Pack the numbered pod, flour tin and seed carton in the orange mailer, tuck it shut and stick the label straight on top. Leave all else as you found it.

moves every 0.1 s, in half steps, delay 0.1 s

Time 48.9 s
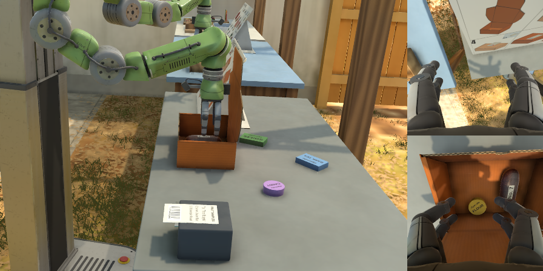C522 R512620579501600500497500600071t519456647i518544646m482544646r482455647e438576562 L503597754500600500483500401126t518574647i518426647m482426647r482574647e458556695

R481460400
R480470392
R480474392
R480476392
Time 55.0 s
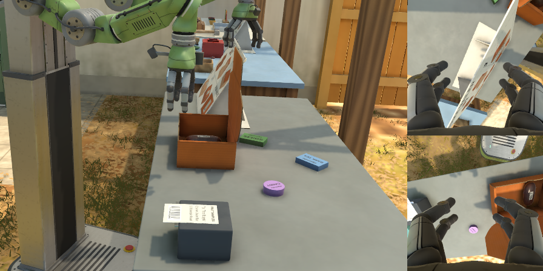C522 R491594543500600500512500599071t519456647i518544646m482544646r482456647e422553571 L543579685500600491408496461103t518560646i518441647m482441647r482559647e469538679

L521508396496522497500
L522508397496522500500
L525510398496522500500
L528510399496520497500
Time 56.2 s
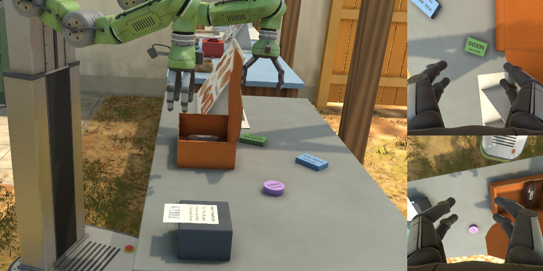C522 R491594543500600500512500599071t519456647i518544646m482544646r482456647e422554571 L555607631495599486401497517104t518560647i518440647m482440647r482560647e483548659

L492596468496530497500
L492578472496524497500
L494558480496518497500
L495530491
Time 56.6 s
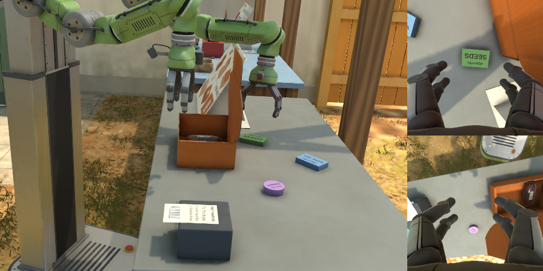C522 R491594542500600500512500599071t519456647i518544646m482544646r482456647e422554571 L554626623493599485407499536104t518560647i518440647m482440647r482560647e485553656

L498508501499502498500
hold
hold
hold
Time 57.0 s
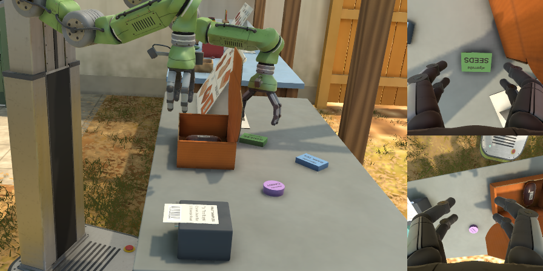C522 R490594543500600500512500599071t519456647i518544646m482544646r482456647e422554571 L554628623493599485408500539104t518560647i518440647m482440647r482560647e485553656

hold
hold
L497498504
hold
hold
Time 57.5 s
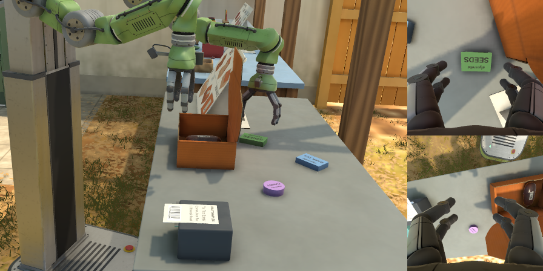C522 R491594542500600500512500599071t519456647i518544646m482544646r482456647e422554571 L554628623493599484408500538104t518560647i518440647m482440647r482560647e485553656

hold
L496516497
L493534495
L490546494
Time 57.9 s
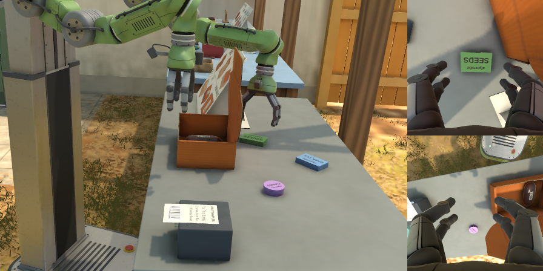C522 R490594543500600500512500599071t519456647i518544646m482544646r482456647e422554571 L553632623493599484408499538104t518560647i518440647m482440647r482560647e485554656

L493546495499498498500
L493542495
L495534496
L495530496
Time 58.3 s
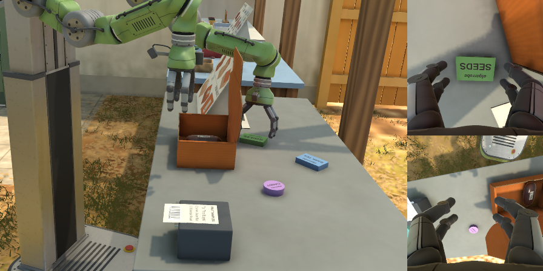C522 R491594542500600500512500599071t519456647i518544646m482544646r482456647e422554571 L552641621493598484407500538104t518560647i518440647m482440647r482560647e486555655

L495526496
L496516497
hold
hold
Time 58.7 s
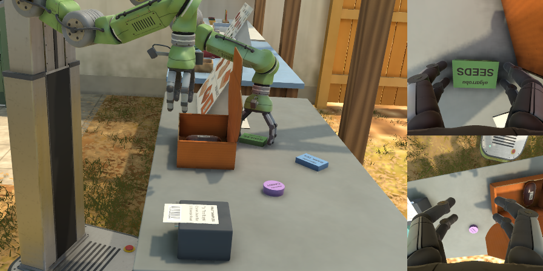C522 R491594542500600500512500599071t519456647i518544646m482544646r482456647e422554571 L552645621494599484407500538104t518560647i518440647m482440647r482560647e488555654

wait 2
Lt500496500i500502500m500502500r500498500
Lt500494500i500505500m500505500r500495500
hold
Li500505500m500505500r500495500
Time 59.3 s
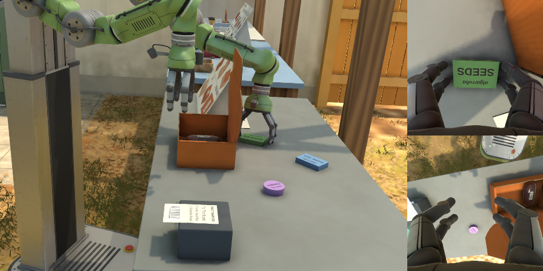C522 R490594542500600500512500599071t519456647i518544646m482544646r482456647e422554571 L552645621494599484407500538096t518555647i518444647m482444647r482556647e488555654

Li500505500m500505500r500495500
Lt500499500i500505500m500505500r500495500
Lt500498500i500505500m500505500r500495500
Lt500497500i500505500m500505500r500495500
Lt500496500i500505500m500505500r500495500
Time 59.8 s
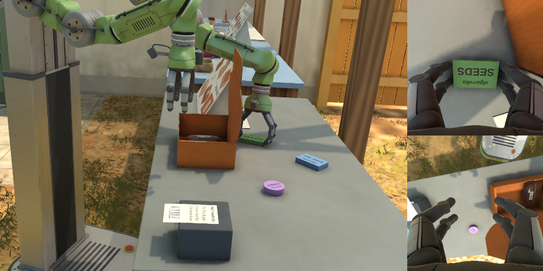C522 R490594542500600500512500599071t519456647i518544646m482544646r482456647e422554571 L552645621494599484407500538088t518553647i518450647m482450647r482550647e488555654

Lt500496500i500505500m500501500r500499500
Lt500496500i500500501r500500501
Lt500499500i500503500m500503500r500497500
Lt500496500i500509500m500510500r500490500
Lt500494500i500513499m500513499r500487499
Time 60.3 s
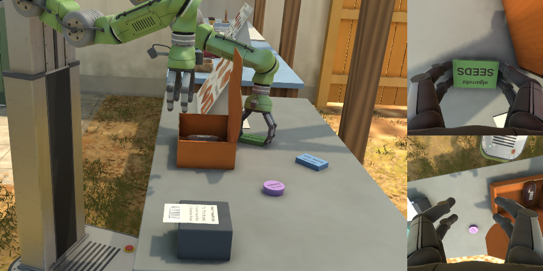C522 R490594542500600500512500599071t519456647i518544646m482544646r482456647e422554571 L552645621494599484407500538082t518550646i518452647m482451647r482549647e488555654

L496494502m500512500r500489500
L498472505r500489500
L500446509500502500500t500494500i500510500m500510500
L502422508501508497500
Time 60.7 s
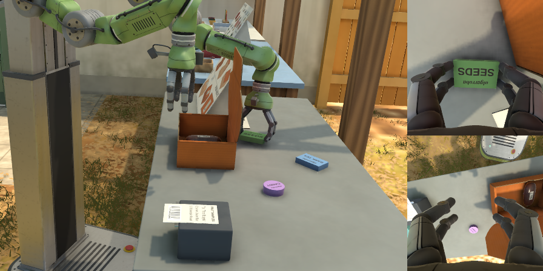C522 R491594542500600500512500599071t519456647i518544646m482544646r482456647e422554571 L552640621494599484408500538080t518550646i518454646m482453646r482549647e486555655

L501408506500516496500
L501396502501524493500e489488501
L501392497502530492500e495486498
L502390495502534492500
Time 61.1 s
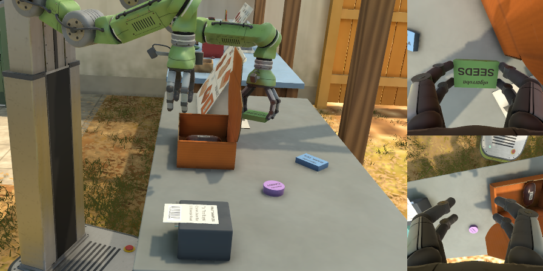C522 R490594543500600500512500599071t519456647i518544646m482544646r482456647e422554571 L553618622497599485415505553080t518550646i518454647m482453646r482549647e482554656

L502390495502536492500
L499390489502536490500
L495388482502536490500
L489392474502536492500
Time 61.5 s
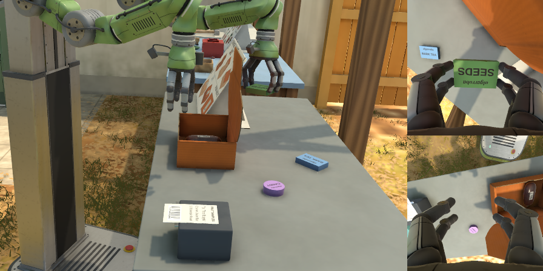C522 R491594542500600500512500599071t519456647i518544646m482544646r482456647e422554571 L553595620501599487432510573080t518550646i518454647m482453646r482549647e481547655

L484394466502536492500
L480402454502534492500
L474408443502532492500
L469416433503530494500
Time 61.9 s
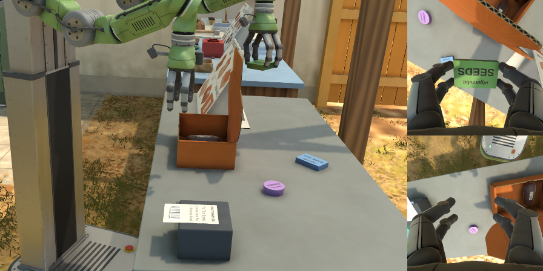C522 R490594543500600500512500599071t519456647i518544646m482544646r482456647e422554571 L549574610505599488454513588080t518550646i518454647m482453646r482549647e480537650

L463424427503528494500
L459430422503526494500
Re502502499 L453438421502526495500e486446460
L446448420503526496500
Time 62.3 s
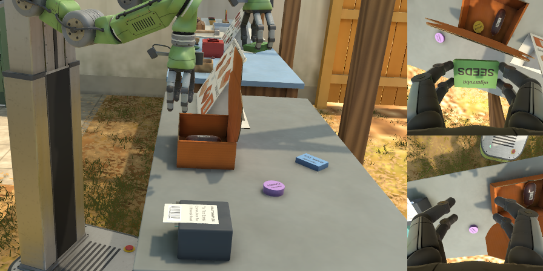C522 R490594542500600500512500599071t519456647i518544646m482544646r482456647e422554571 L541559593508599490473512596080t518550646i518454647m482453646r482549647e478527641

L438458427503524496500
L422488444504522498500
L412518463503518501500
Re502502499 L419552484503512505500e455528508
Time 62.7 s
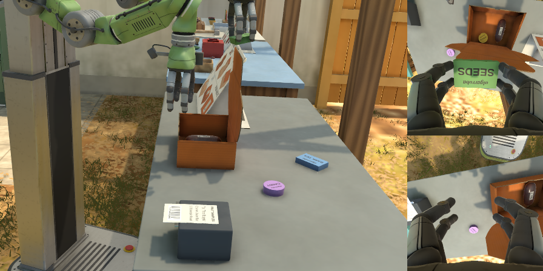C522 R490594542500600500512500599071t519456647i518544646m482544646r482456647e422554571 L525556580508599491489510599080t518550646i518454647m482453646r482549647e470524636

L434576499502508508500
L448594505503504510500
L460602506504504512500
L468604508505504513500
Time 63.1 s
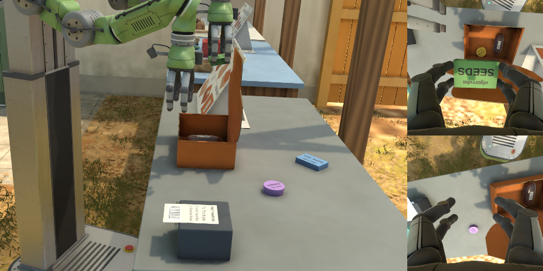C522 R490594542500600500512500599071t519456647i518544646m482544646r482456647e422554571 L513575580501600494493507600080t518550646i518454647m482453646r482549647e463534639

L472604506503502514500
L474604507502502512500
Re500494500 L473604510504502512500e497554504
L473604510504502512500e500548500
